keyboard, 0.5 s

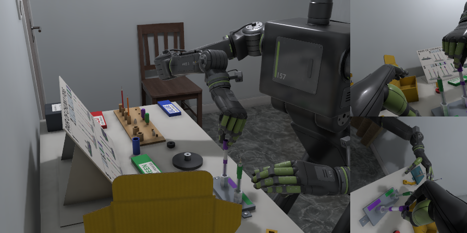R 134 445 859, -23 95 -21, 62 -2 -78, 2, tips 15 34 125, 16 58 126, 6 44 66, -10 41 60, -21 40 55. L 219 478 696, -72 61 32, 69 66 30, 96, tips 15 12 123, 21 -106 124, 4 -106 125, -13 -107 122, -28 -104 102. Base. Camera 600, 0 40 92, 100 1 0

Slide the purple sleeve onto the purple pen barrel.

R> f31 x2
